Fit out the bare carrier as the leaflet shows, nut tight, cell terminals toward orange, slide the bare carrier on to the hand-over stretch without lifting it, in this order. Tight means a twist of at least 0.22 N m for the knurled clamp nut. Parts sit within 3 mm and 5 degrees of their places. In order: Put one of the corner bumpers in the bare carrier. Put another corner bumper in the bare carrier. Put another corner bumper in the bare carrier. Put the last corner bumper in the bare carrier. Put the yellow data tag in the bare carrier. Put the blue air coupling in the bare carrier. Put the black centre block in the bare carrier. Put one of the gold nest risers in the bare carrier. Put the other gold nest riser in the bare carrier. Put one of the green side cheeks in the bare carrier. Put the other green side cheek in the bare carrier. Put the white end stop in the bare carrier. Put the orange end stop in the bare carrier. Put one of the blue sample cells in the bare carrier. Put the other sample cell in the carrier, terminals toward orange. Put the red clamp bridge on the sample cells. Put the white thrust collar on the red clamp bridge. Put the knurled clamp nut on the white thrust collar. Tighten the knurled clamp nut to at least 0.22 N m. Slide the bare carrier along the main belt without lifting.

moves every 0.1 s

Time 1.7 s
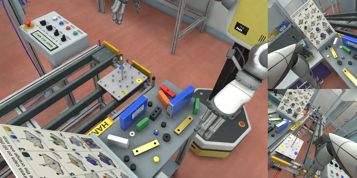C551 R493633463500600500423500436104t509490633i525612635m507613635r489613631e526613559 L558640333500600500577500564104t509510633i525388635m506387635r489387631e659618320

R502499500 L502499500
B500497500
B501488500
B502477500
B503466500
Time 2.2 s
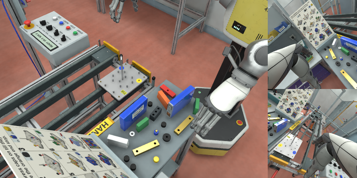C551 R489632467500600500423500436104t509490633i525612635m507613635r489613631e522613563 L555641337500600501577500564104t509510633i525388635m506387635r489387631e655618324

B504456500
B505448500
B505442500
B505438500
B505435500
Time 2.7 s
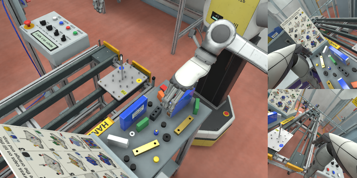C551 R467632489500600500423500436104t509490633i525612635m507613635r489613631e502613583 L533640359500600500577500564104t509510633i525388635m506387635r489387631e635618344

L501499501 B506436500
B506439500
B505444500
B504450500
B503459500
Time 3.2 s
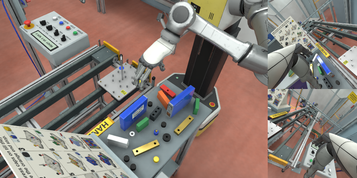C551 R445633511500600500423500436104t509490633i525612635m507613635r489613631e480613605 L511640381500600500577500564104t509510633i525388635m506387635r489387631e613618367

B502469500
R503498499 B502480500
hold
hold
hold
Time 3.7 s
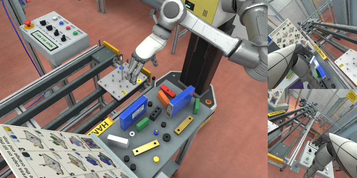C551 R441632515500600500423500436104t509490633i525612635m507613635r489613631e473613612 L506641385500600500577500564104t509510633i525388635m506387635r489387631e607619373

hold
hold
hold
hold
hold
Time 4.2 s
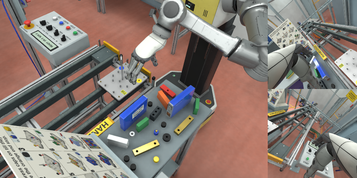C551 R440633516500600500423500436104t509490633i525612635m507613635r489613631e473613612 L506640386500600500577500564104t509510633i525388635m506387635r489387631e606618373

hold
hold
Lr500509501
Lr499540495
Li501500500r500566467
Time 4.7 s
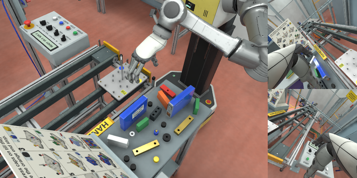C551 R440633516500600500423500436104t509490633i525612635m507613635r489613631e473613612 L506640386500600500577500564104t509510633i525388635m506387635r488414630e606618373

Lr500556446
Lr502528451
hold
Lr501502491
Lr500500495
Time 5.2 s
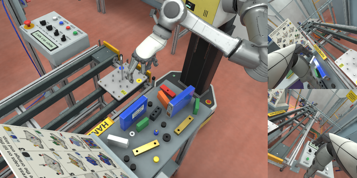C551 R441633516500600500423500436104t509490633i525612635m507613635r489613631e473613612 L506640386500600500577500564104t509510633i526388635m506387635r489458574e606618373

R502500499 L501495500t501495501i500504501m500503500r500499496
R504502497499500498500 L502489500t501491501i500508501m500507500
R506506492499501496500 L504482498500501500500t502489500i500510500m500510500
R509510487498501494500 L508478494500504500500t502490500i500510500m500511500
R512513481497501493500 L515482487500509500500t502491500i500509500m500511500
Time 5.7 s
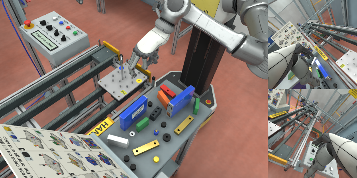C551 R443636511507600497423504437104t509490633i525612635m507613635r489613631e471615609 L508633384500600500580500561081t511497634i526400636m506399635r489456571e607615373

R515517477497502491500 L523491480500513500500t502490500i500510500m500511500
R517520473496502489500 L527504476500515500500t502489500i500510500m500511500
R519522471496502487500 L528516475500516501500t502489500i500510500m500511500
R519523470495502487500 L525528477501515501500t502490500i500510500m500511500
R519524470495502487500 L521537481501512500500t502491500i500510500m500511500
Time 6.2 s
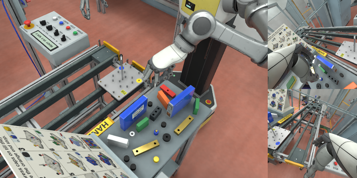C551 R453648495528595489423516439104t509490633i525612635m507613635r489613631e466626599 L521641371500600500593500537048t513481634i526416636m506417635r489456571e627618371

R518524471495502487500 L518542485500510500500t501491500m500506500
R516522473496502488500 L516543487500509500500t500498500i500506500m500505500
R515520477496502489500 L515543487500509500500t500498500i500505500m500504500
R513516481496502491500 L513544488500508500500t500498499i500503499m500502499e517516503
R510512486497501494500 L512545491500506500500t501484497i499508498m500507498r500500498
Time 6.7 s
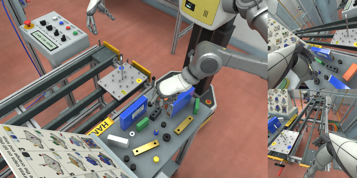C551 R461659482547587482425528440104t509490633i525612635m507613635r489613631e463639589 L528665364500600500598500521034t514475634i526425635m506424635r489456571e639627372

R506508491498501496500 L510546493500504500500t500499500i500501500m500501500r500501500
R504504495 L506544496500503501500t500497500i500502500m500502500r500501500
R502501499500500499500 L503541499t499506502i500496501m500497501r500500501
L502535500
L501527501
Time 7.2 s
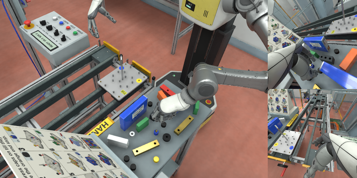C551 R462660480549585481426530440104t509490633i525612635m507613635r489613631e463641586 L530687362500600500598500517032t515473634i525425635m506425635r489457571e643638374

L501519501t500501500
L500513501
L500508501
L501503501
hold
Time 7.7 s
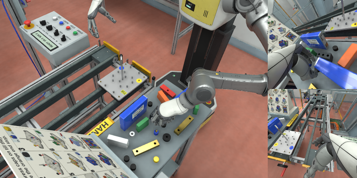C551 R462660480549585481426530440104t509490633i525612635m507613635r489613631e463641586 L530692362500600500598500517032t515473634i525425636m506425635r489457571e643642375

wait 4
R501498501 L501498502
hold
hold
hold
L500505500
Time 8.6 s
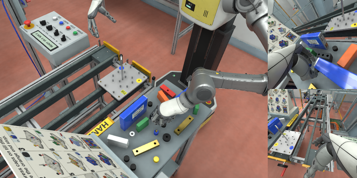C551 R462660480549585481426529440104t509490633i525612635m507613635r489613631e463641587 L530692362500600500598500517032t515474634i525425636m506425635r489457571e644642375

L500511500500501499500
L501512500
L501508500500500500500
L501506500
L501506501
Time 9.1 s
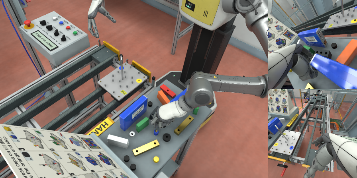C551 R462660480549585481426529440104t509490633i525612635m507613635r489613631e463641587 L530697362500600500599500517032t515474634i525425636m506425635r489457571e643644375

hold
hold
hold
Lt501496500i500504500m500503500
Lt501495500i500505500m500504500
Lt501495500i500505500m500504500
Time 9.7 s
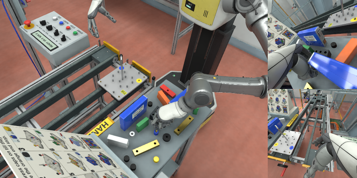C551 R462660480549585481426529440104t509490633i525612635m507613635r489613631e463641587 L530698362500600500599500517027t515471634i525428636m506427635r489457571e643645375

Lt501496500i500505500m500504500
Lt501496500i500505500m500504500
Li500506500m500504500
Lt501496500i500506500m500504500
Lt501496500i500504500m500504500
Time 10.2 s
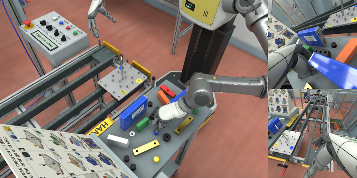C551 R462660480549585481426529440104t509490633i525612635m507613635r489613631e463641587 L530698362500600500599500517016t516466634i525435636m506433635r489457571e643645375

Lt500501500i500500499m500505500
Lt500495498i500504498m500501499
L501500500t501487496i499508498m500504498r500500497
Lt502483495i499509498m500505497
Lt501484496r500500497
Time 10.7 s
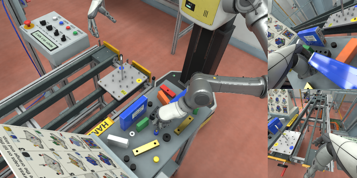C551 R462660480549585481426529440104t509490633i525612635m507613635r489613631e463641587 L530698362500600500599500517012t516464634i526437636m507434635r489457569e643645375

L501495501t501484495m500507497r500500497
L501487501t501484495i498509497r500500497
L500476501t501484495r500500497
L497466503t501484495r500499497
L491460507500499500500t501484495r500499497
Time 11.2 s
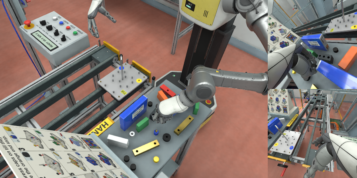C551 R462660480549585481426529440104t509490633i525612635m507613635r489613631e463641587 L529687363500600500599500517012t516464634i526437636m507434635r489456564e643641374

L482457513500497500500t502483495r500499497
L474459518500496500500t502483495r500499497
L468464522500495500500t502483494m500508497e463492496
Re500504498 L463474525500494500500t502481493i497511496m500509496r500499499e457496498
L460483528499494500500t502480493r500498499
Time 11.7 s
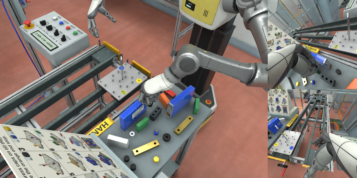C551 R462660480549585481426529440104t509490633i525612635m507613635r489613631e463641586 L513669374500600500597500526012t516463634i526437636m507434635r489454561e627635372

L458492529499494500500t502480493
L457498529500493500500t502480493
L458507529500493501500t502480493
L460516528499494501500t502480493
L465523525499495501500t502480493
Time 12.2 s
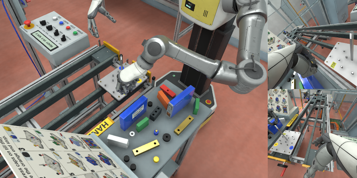C551 R462660480549585481426529440104t509490633i525612635m507613635r489613631e463642586 L490673389501600500593499537012t516463634i526437636m507434635r489453560e601641377

L471526521500496501500t502480493
L479527515500496501500t502480493
L486524510t502480493
L493519506t502480493e491510507
L498514503t502480493e497505503
